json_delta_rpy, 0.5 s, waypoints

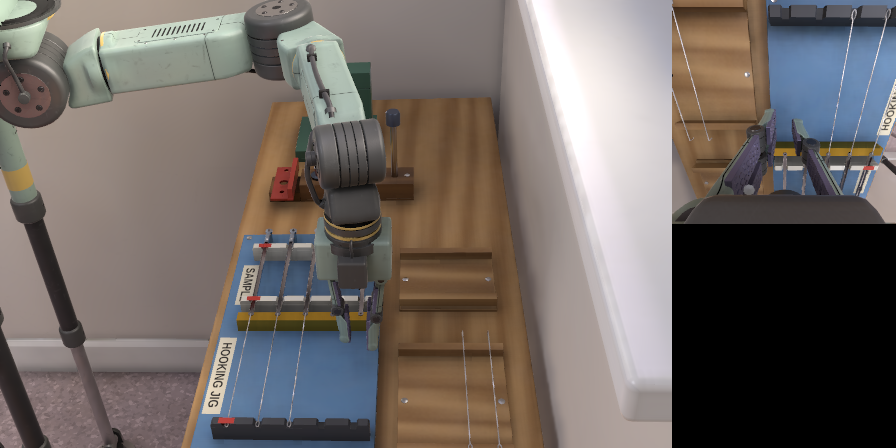R 659 -360 56, -1 0 -100, -99 11 1, 20. Camera 645 -1151 785, 0 81 -59, 100 -4 -6

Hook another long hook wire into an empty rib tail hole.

{"arm": {"position": {"x": 109.5, "y": -20.2, "z": -6.0}, "rotation": {"roll": -0.1, "pitch": -0.4, "yaw": -0.1}}}
